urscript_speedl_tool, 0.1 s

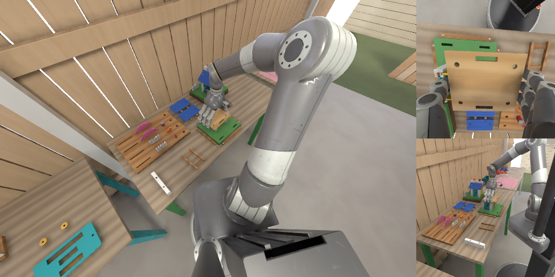R 35 630 563, -2 100 -3, -69 -4 -72, 147, tips 0 -87 176, 30 83 178, 0 84 178, -30 83 178. Base. Camera 813, 0 84 54, 100 0 0

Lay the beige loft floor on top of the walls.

speedl(in_tool([-0.131, -0.208, -0.005, 0.00, 0.01, 0.07]), a=5)
rq_move(34)
set_thumb([0.000, 0.000, 0.000])
set_index([0.000, 0.000, 0.000])
set_middle([0.000, 0.000, 0.000])
set_ring([0.000, 0.000, 0.000])
set_base([0.000, 0.000, 0.00])
